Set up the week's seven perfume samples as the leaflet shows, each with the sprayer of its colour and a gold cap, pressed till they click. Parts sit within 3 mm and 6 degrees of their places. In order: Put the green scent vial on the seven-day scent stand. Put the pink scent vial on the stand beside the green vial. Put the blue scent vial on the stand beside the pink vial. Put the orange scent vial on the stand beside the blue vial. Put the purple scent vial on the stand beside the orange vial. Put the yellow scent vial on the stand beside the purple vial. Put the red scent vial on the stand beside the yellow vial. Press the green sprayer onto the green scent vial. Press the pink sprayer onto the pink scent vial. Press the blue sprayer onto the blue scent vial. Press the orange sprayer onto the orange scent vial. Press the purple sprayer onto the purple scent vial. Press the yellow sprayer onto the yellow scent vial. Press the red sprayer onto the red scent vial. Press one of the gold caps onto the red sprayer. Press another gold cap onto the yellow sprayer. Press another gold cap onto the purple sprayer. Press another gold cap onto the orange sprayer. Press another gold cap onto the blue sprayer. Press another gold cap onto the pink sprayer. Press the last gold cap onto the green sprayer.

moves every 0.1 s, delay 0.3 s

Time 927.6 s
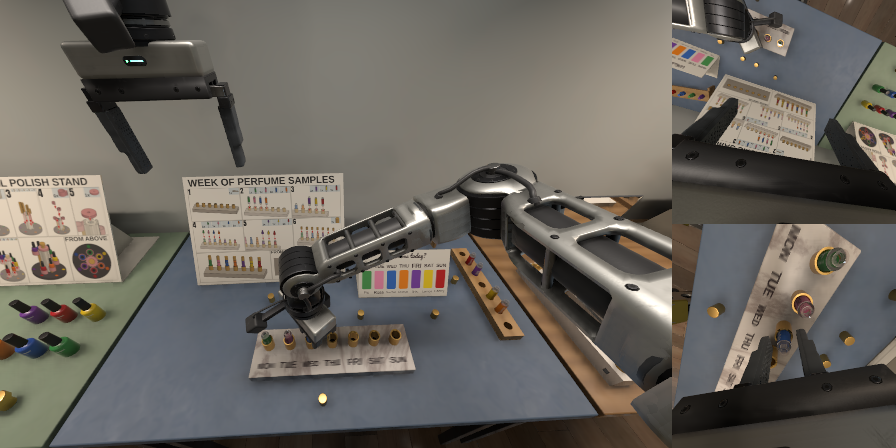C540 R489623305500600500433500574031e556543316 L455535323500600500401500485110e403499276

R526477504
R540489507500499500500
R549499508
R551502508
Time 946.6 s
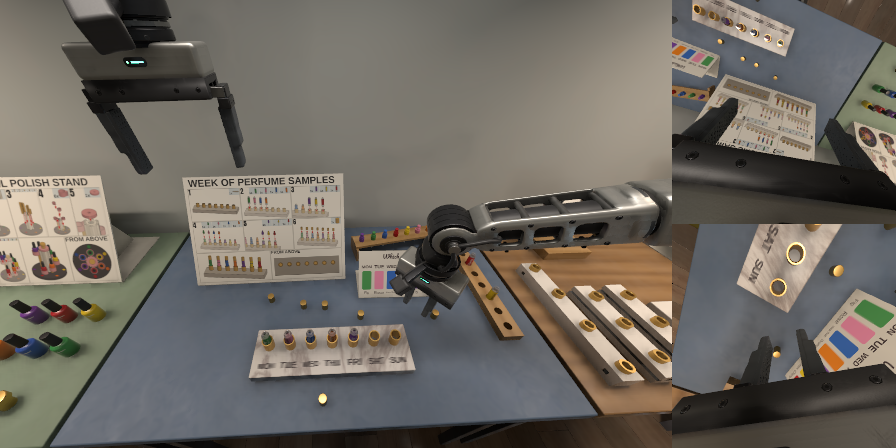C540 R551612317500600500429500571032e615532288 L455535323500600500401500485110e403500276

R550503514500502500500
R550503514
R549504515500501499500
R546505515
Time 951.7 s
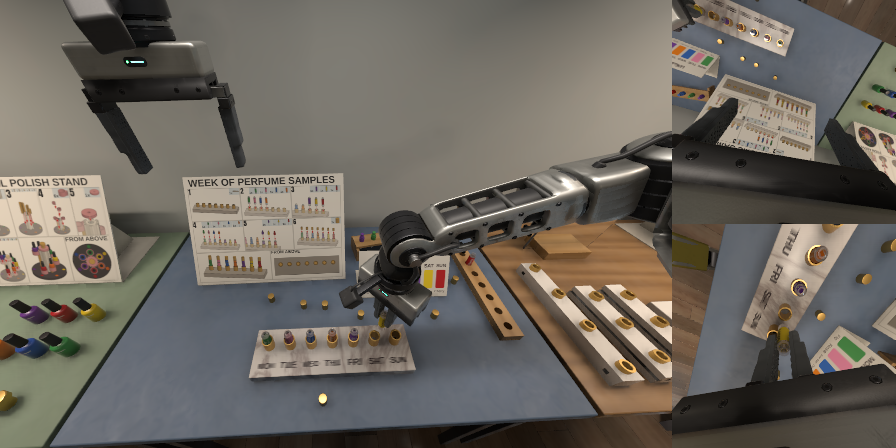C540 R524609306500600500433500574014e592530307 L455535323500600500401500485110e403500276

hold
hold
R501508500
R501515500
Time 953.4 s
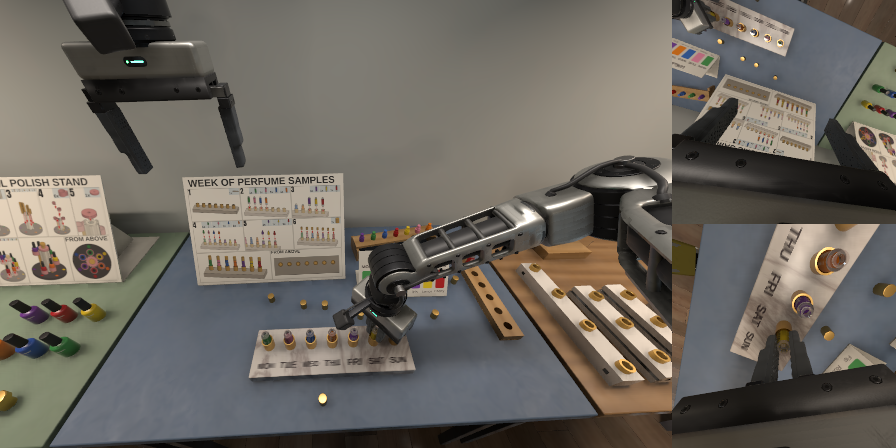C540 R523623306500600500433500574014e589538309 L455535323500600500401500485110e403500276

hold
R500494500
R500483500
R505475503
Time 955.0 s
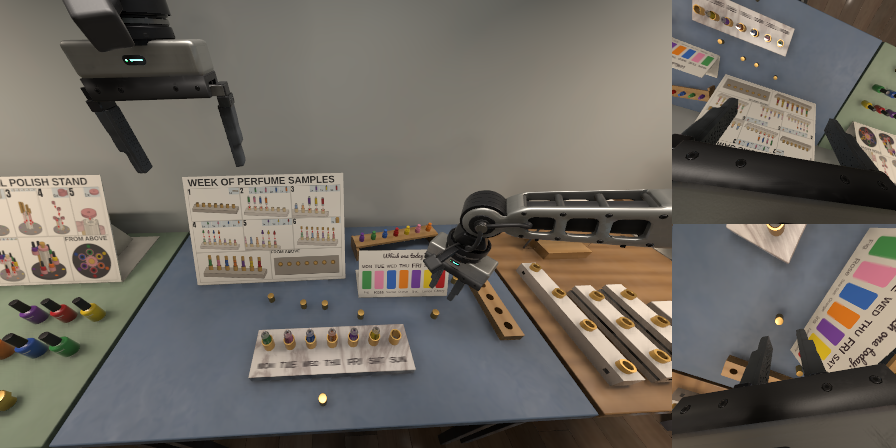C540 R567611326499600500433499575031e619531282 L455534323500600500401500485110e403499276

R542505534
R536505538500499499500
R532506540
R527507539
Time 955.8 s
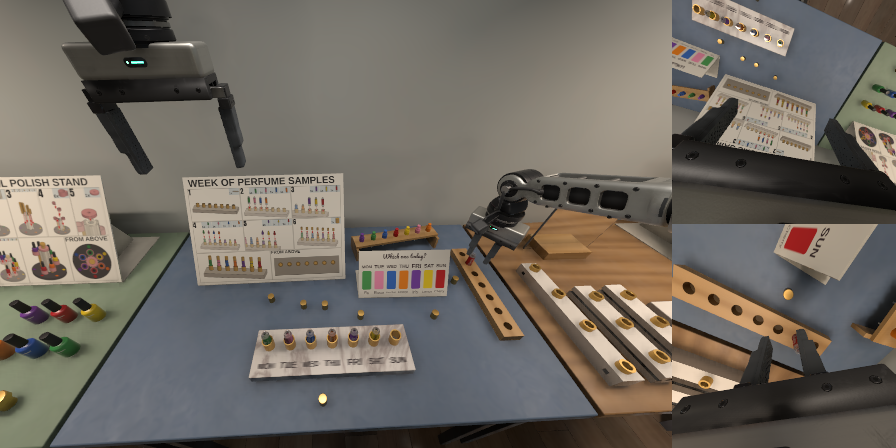C540 R600616356500600500433500574031e613534291 L455535323500600500401500485110e403500276

R502504505
hold
hold
R500510500
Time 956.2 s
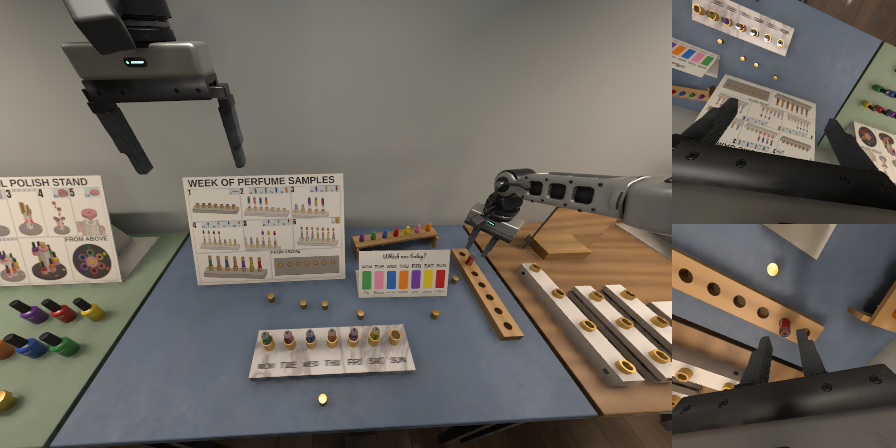C540 R602619362500600500433500574031e608537295 L455535323500600500401500485110e403500276

R500519500
R499520500
R499515500
R500510500
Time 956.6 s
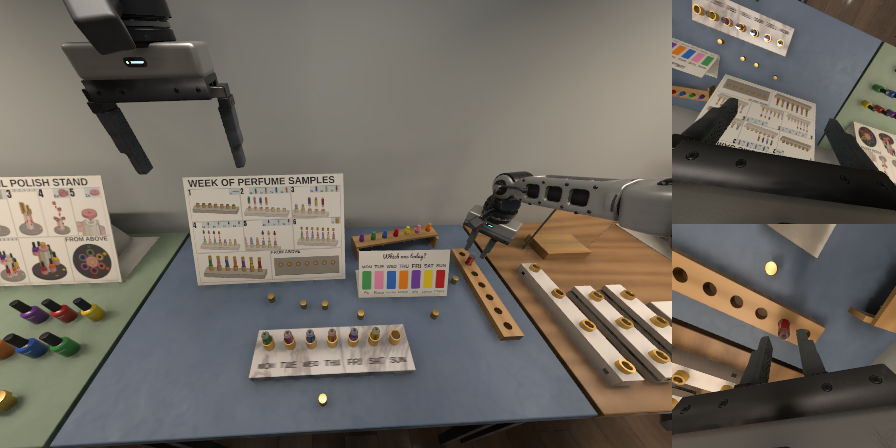C540 R603623362500600500433500574031e607539296 L455535323500600500401500485110e403500276

R500506500
hold
hold
hold
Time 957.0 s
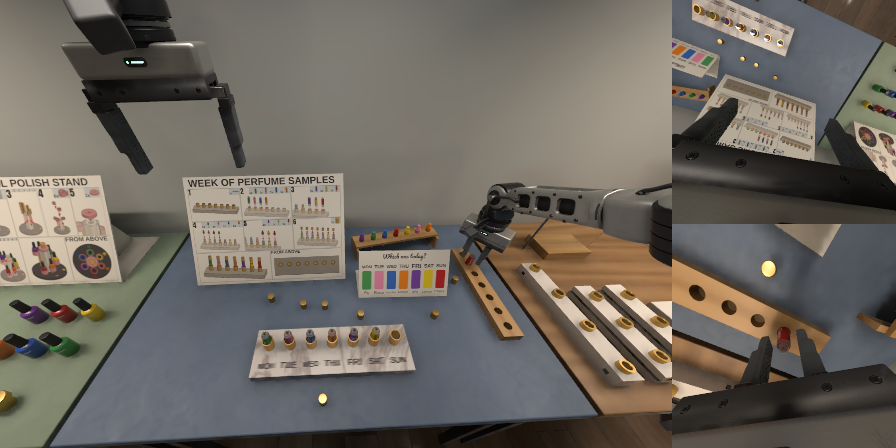C540 R602628362500600500433500574031e606541297 L455535323500600500401500485110e403500276

R500500500500500500468
hold
hold
hold
R500492500
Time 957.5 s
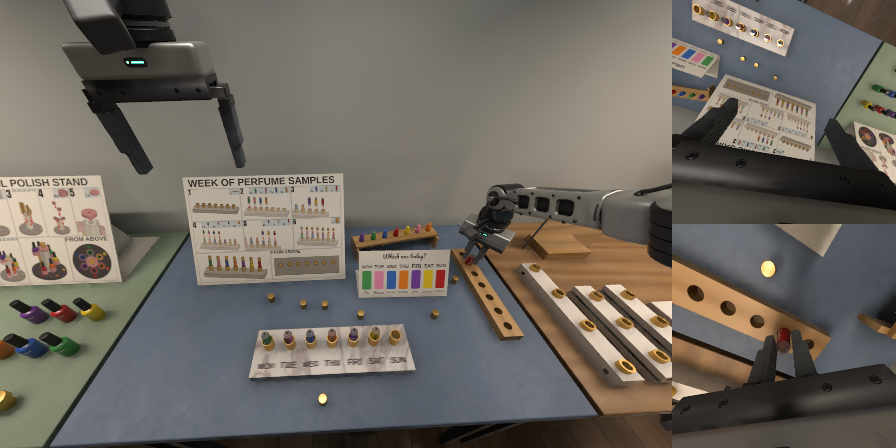C540 R602628362500600500433500574015e606541297 L455535323500600500401500485110e403500276

R500478500
R497471495
R492473486
R485480476
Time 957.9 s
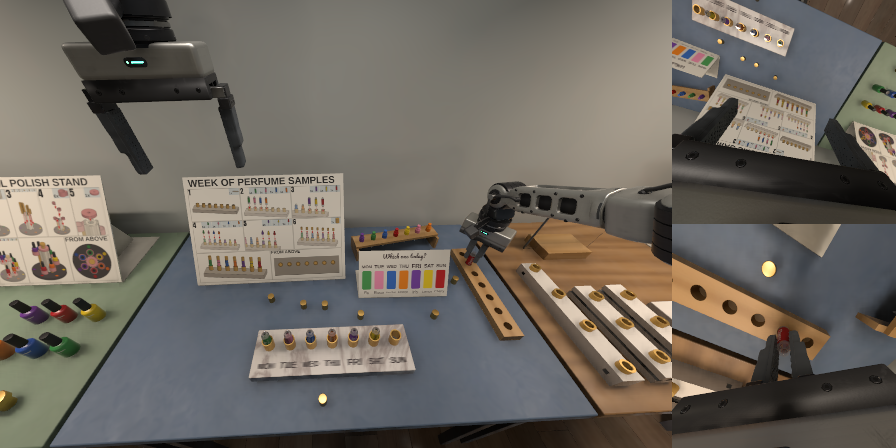C540 R602623362500600500433500574014e607539296 L455535323500600500401500485110e403500276

R476486466e519486477 Le500501500
R470490461
R466492461
R464493464
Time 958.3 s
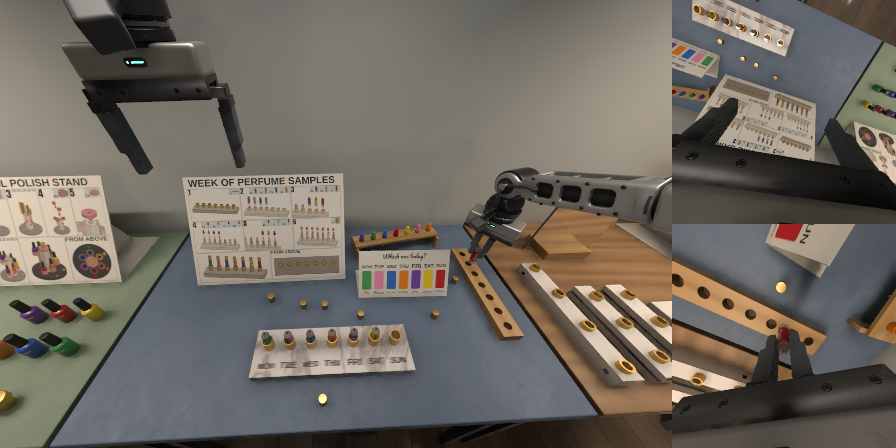C540 R595614352501600501433500574014e615532287 L455535323500600500401500485110e403500276

R461493466
R459494468
R458495470
R457496471e493496510
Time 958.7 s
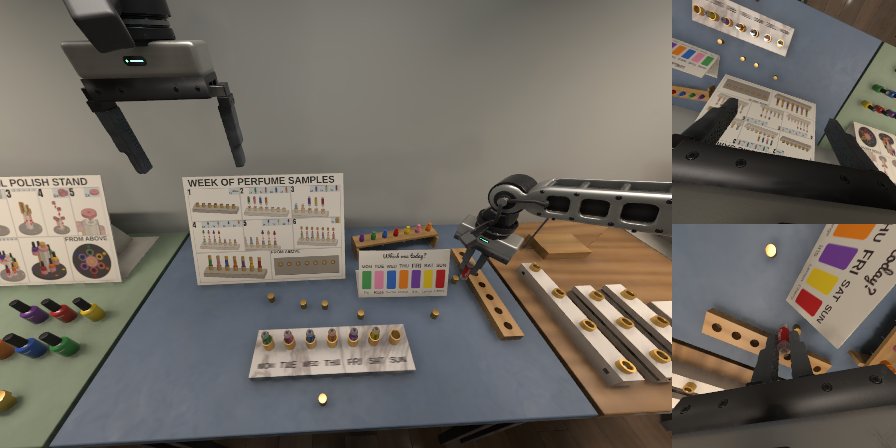C540 R579610336501600500433500574014e620531281 L455535323500600500401500485110e403500276

R457497472e491494514
R457497472e487496518
R456498472e483497522
R457499473e480497524
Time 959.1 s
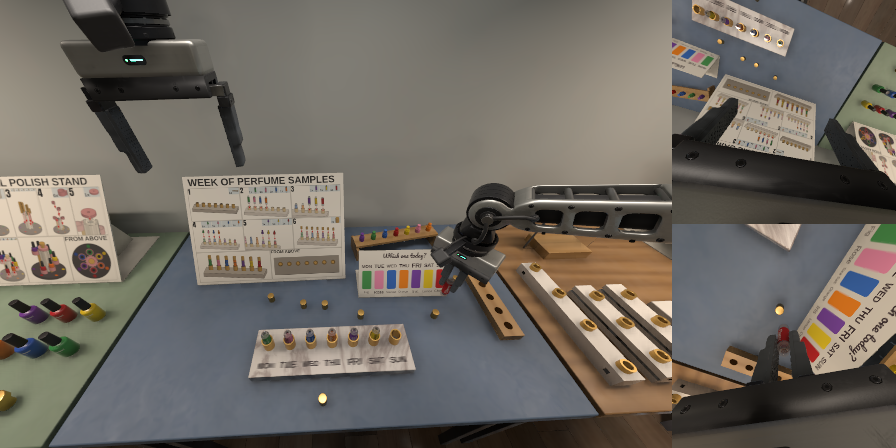C540 R561608323501600500433500574014e617529285 L455534323500600500401500485110e403500276

R460498475
R467500479500500501500
R476503484
R485505490
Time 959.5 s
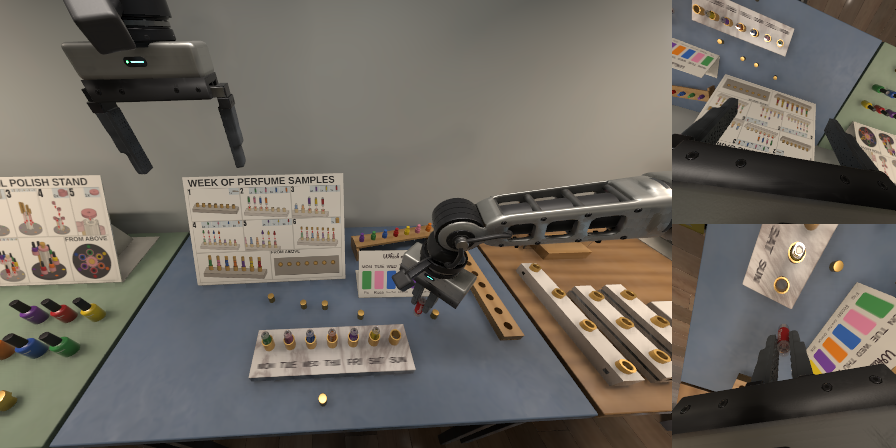C540 R542607311501600500433500574014e608528296 L455535323500600500401500485110e403500276

R494505496
R499504500
hold
hold
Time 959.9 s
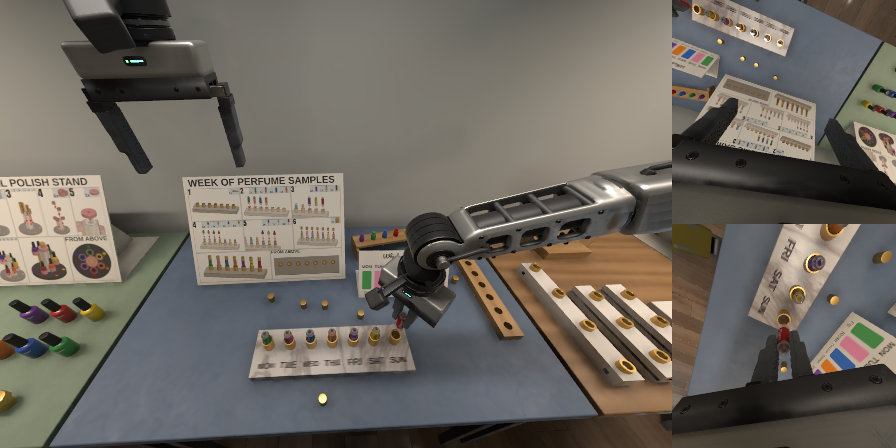C540 R535609306500600500433500574014e602530301 L455535323500600500401500485110e403500276

hold
R500507499
R500514499
R500516500
R500515500
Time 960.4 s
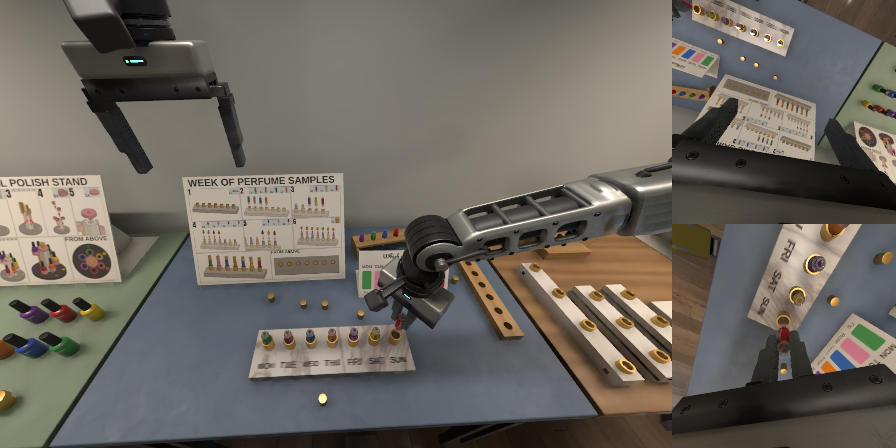C540 R535610307500600500433500574014e602531301 L455535323500600500401500485110e403500276

R500515500
R500516500
R500515500
R500512500
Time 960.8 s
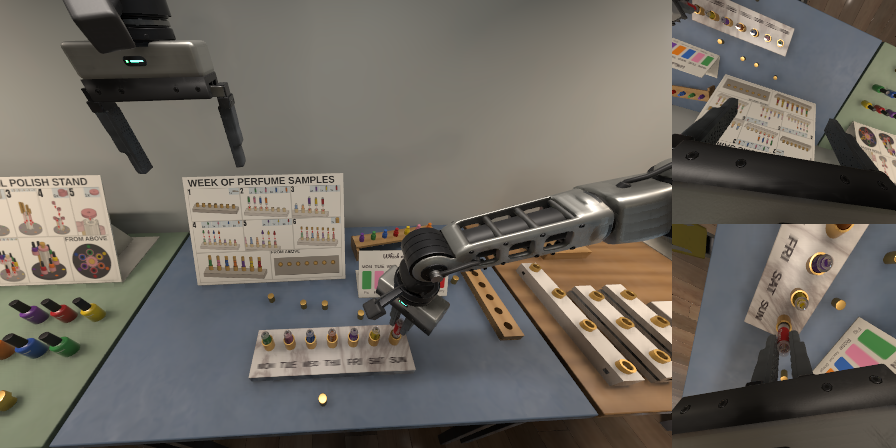C540 R535617306500600500433500574014e601534302 L455535323500600500401500485110e403500276

R500506500
hold
hold
R500501500500500500517
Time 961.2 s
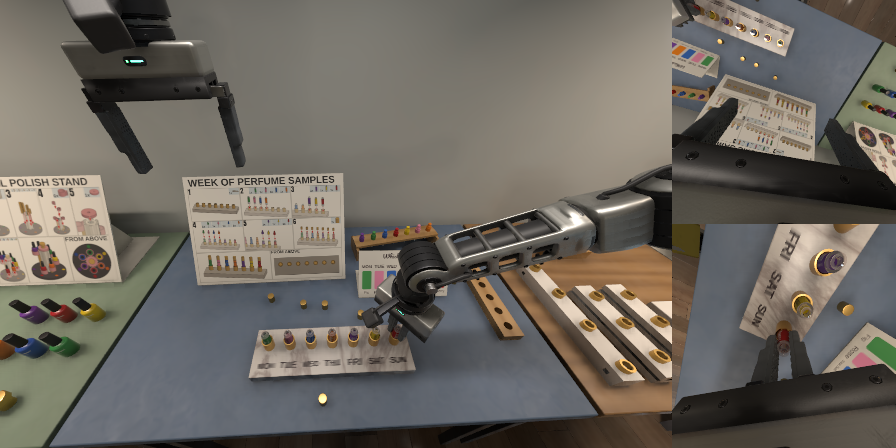C540 R535623306500600500433500574014e600537302 L455535323500600500401500485110e403500276

hold
hold
hold
R500495500
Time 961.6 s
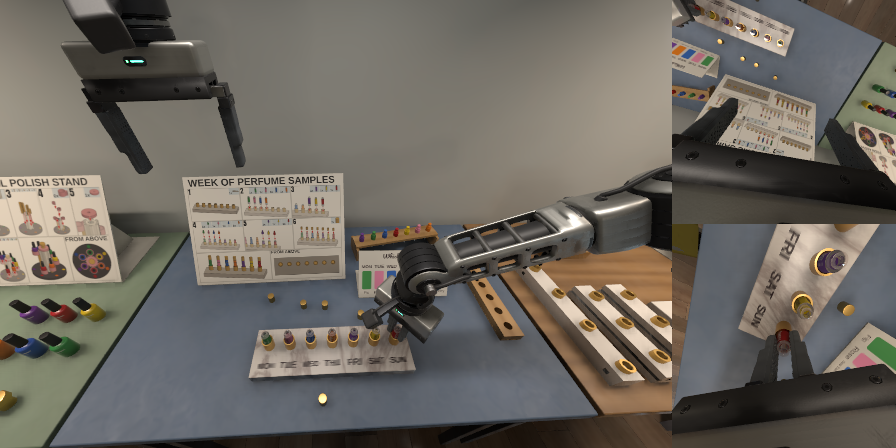C540 R535623306500600501433500574031e600537302 L455535323500600500401500485110e403500276

R500486500e502491499
R501476501e504485498
R501469503e506482496 Le500499500
R503471514
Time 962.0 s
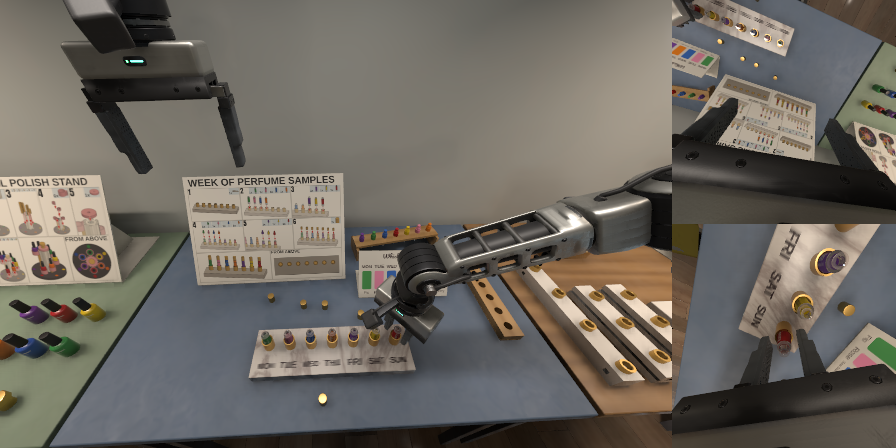C540 R534621306500600501433500574031e600535302 L455535323500600500401500485110e403500276

R506480530
R507489537
R506495532
R505498521
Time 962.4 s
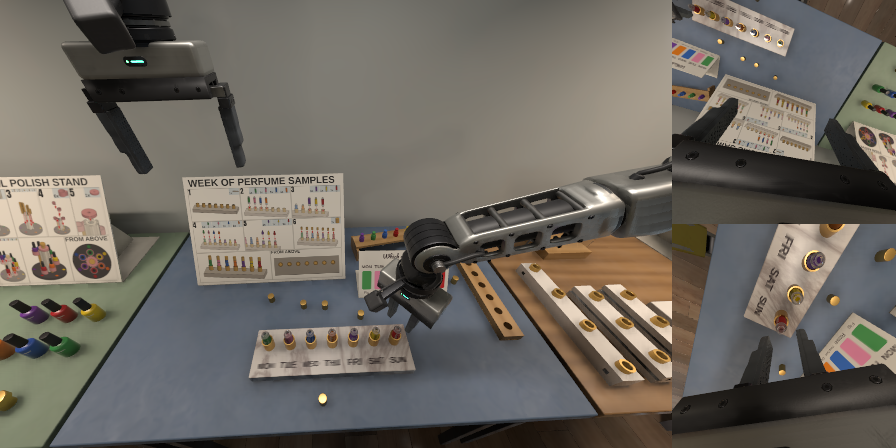C540 R536609311500600501433499574031e603529300 L455535323500600500401500485110e403500276

hold
R500500502500500500500
hold
hold
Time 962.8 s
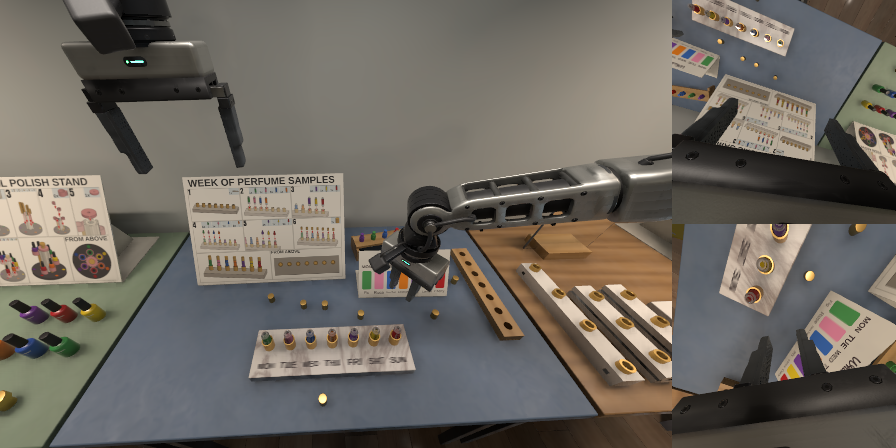C540 R538607323500600500433500574031e603528300 L455535323500600500401500485110e403500276

B500500502
B499500508
B499500516
B498500524
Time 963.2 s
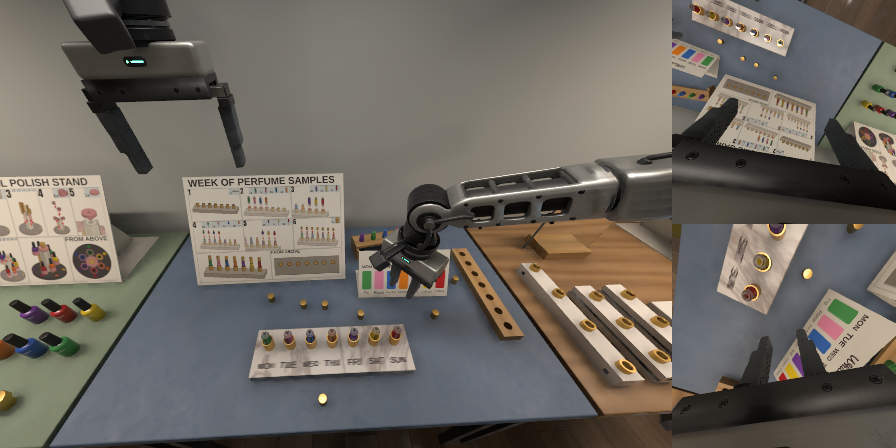C540 R538607323500600500433500574031e602528300 L455535323500600500401500485110e403500276

L499500500 B498500531
B497500539
R499500500 B497500546
L499500499 B497500553
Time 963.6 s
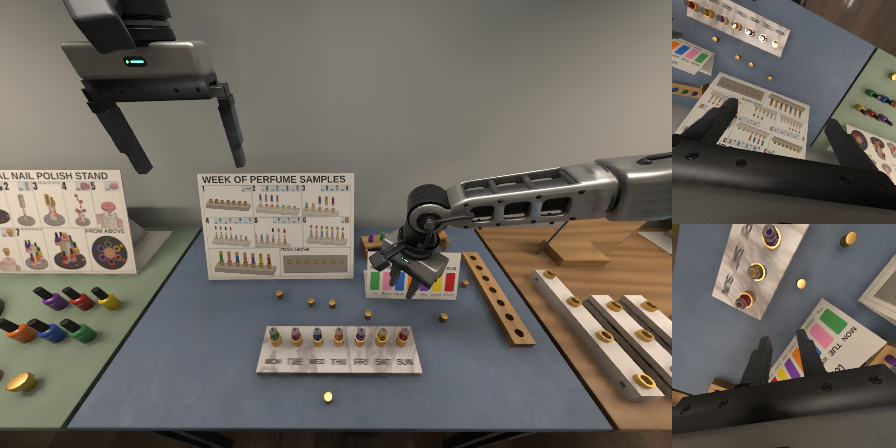C540 R538607323500600500433500574031e602528300 L454535323500600500401500485110e403500276

B496500559
B495500564
B495499569
B495499573
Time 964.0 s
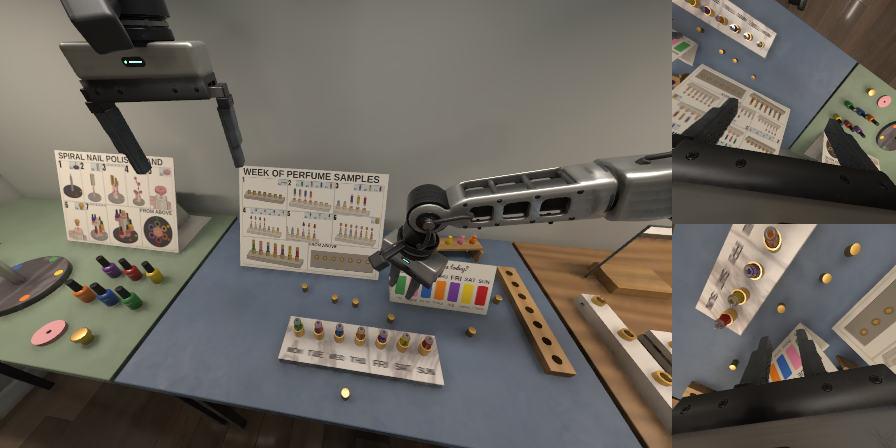C540 R538607323500600500433500574031e602528300 L454535323500600500401500485110e403500276

B495500576
R499500500500499500500 B495500578
B495499580
L500500500 B494499581
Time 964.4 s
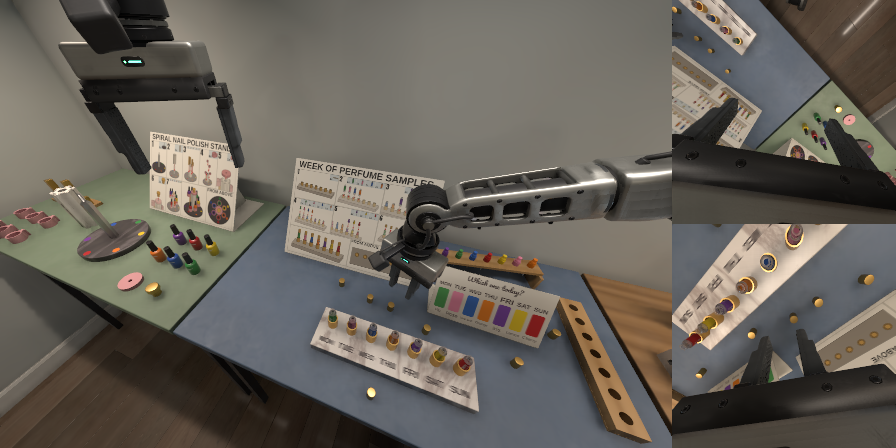C540 R538607323500600500433500574031e602528300 L454535323500600500401500485110e403500276

B494500581
B494500581
B495500579
B495499576
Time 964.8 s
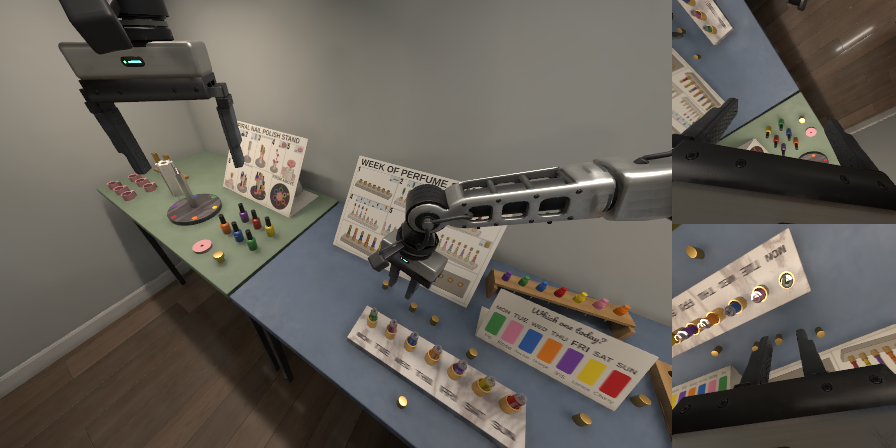C540 R538607323500600500432500573031e602528301 L454535323500600500401500485110e403500276

B495499572
B495500569
B496500564
B496500558
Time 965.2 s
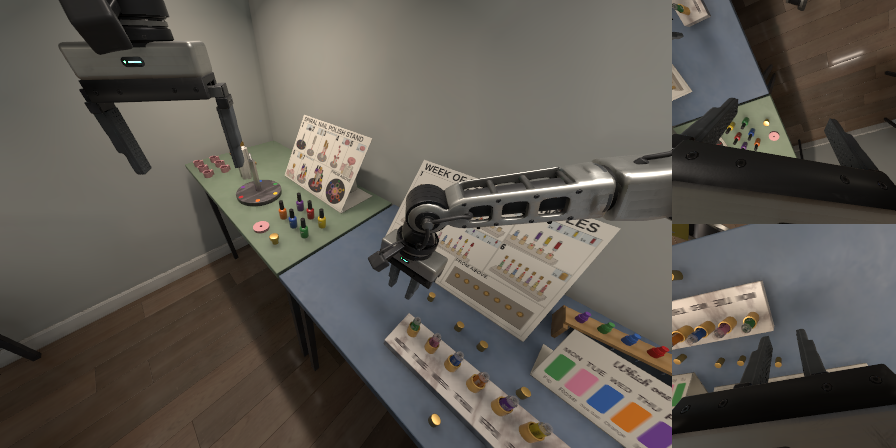C540 R538607323500600500432500573031e602528301 L454535323500600500401500485110e403500276

R501500500 B497500552
B497500546
B497500539
L501500500 B498500531
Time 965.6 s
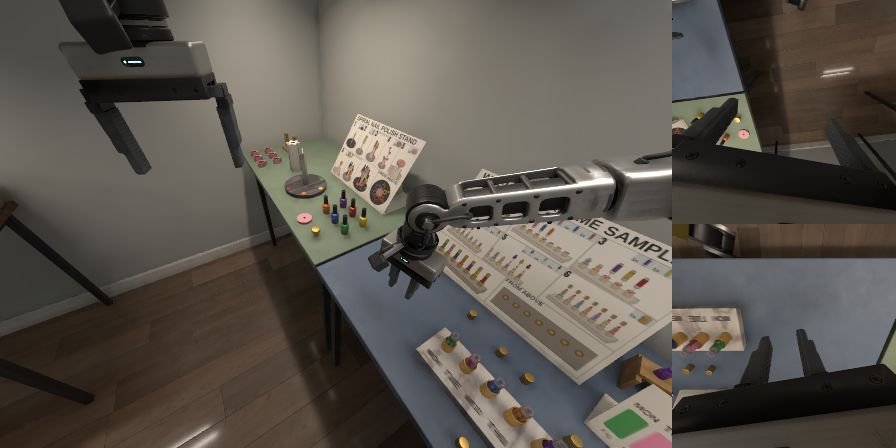C540 R538607323500600500432500573031e602528301 L454535323500600500401500485110e403500276

R501500500 B498500524
R501500500500501500500 L501500501 B499500516
R501500500 L501500501 B499500507
B495500499
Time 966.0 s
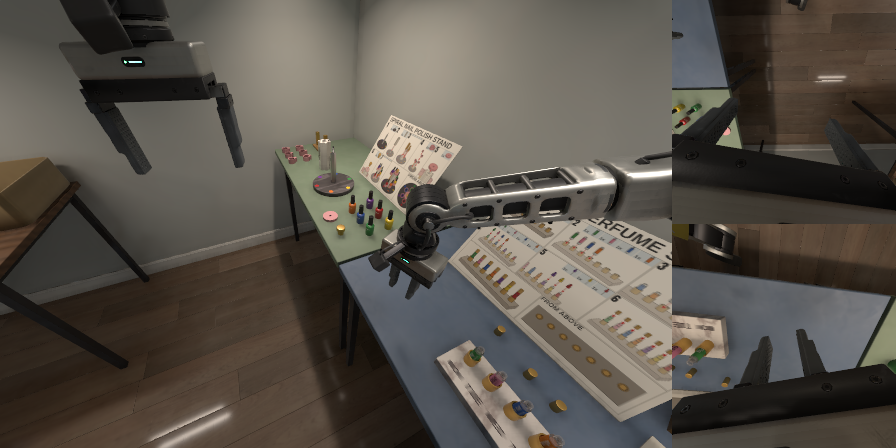C540 R538607323500600500432500573031e602528300 L454535323500600500401500485110e403500276

B484500492
B470500486
B457500481
B448501477
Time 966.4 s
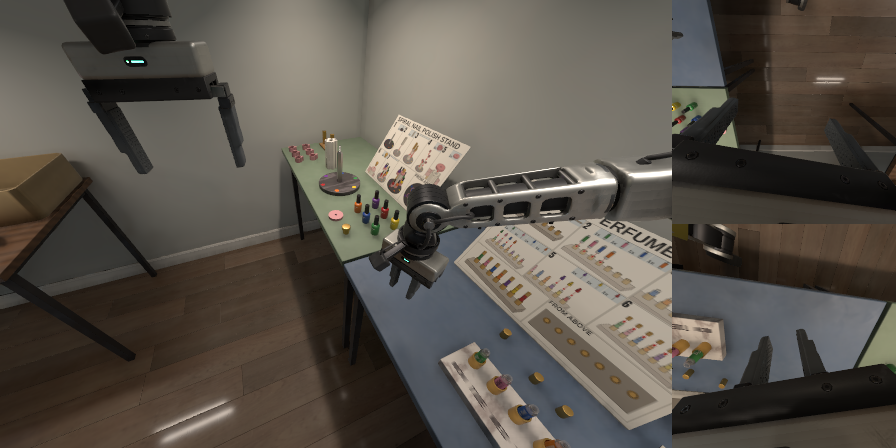C540 R538608323500600500433500574031e603528299 L455535323500600500401500485110e403500276

B443502475
B441502475
B444501476
B452501478
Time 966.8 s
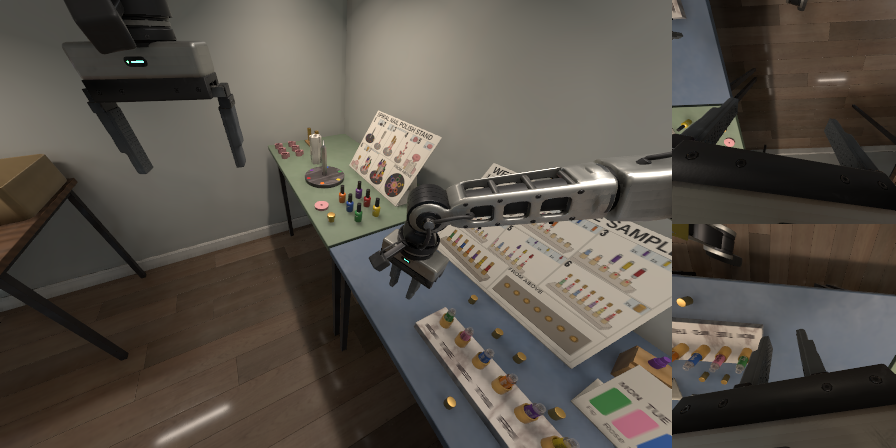C540 R538607323500600500433500574031e602529300 L455535323500600500401500485110e403500276

B462501482
B475500488
B489500494
B500500495
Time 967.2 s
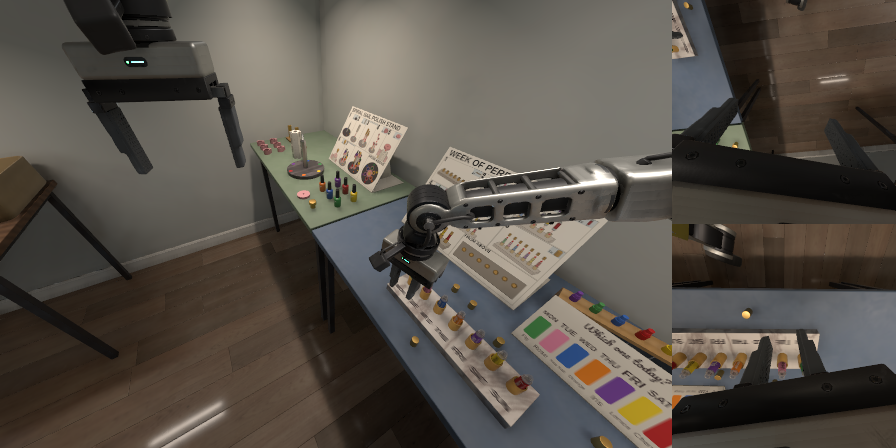C540 R538607323500600500433500574031e602529301 L455535323500600500401500485110e403500277

B505500487
B508500476
R501500499 B511500464
L501500500 B514499454
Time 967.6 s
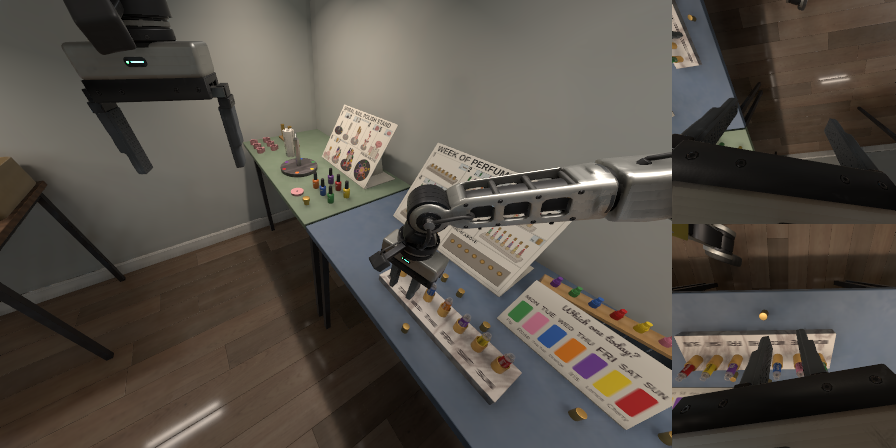C540 R538607323500600500433500574031e603528300 L455535323500600500401500485110e404500276

B517499445
R501500500 L501500501 B519499438
R501500500 B520499432
R501500500 L501500500 B522498428
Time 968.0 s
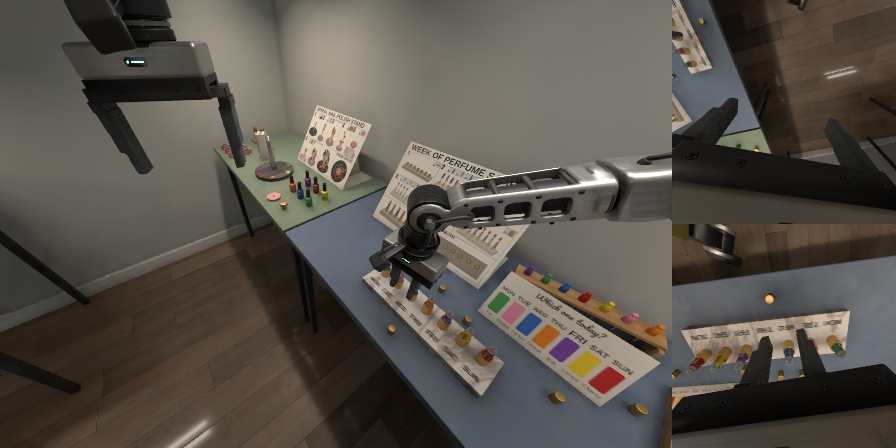C540 R538607323500600500433500574031e603529300 L455535323500600500401500485110e403500276

B523498425
B524498423
B524498423
B523498426
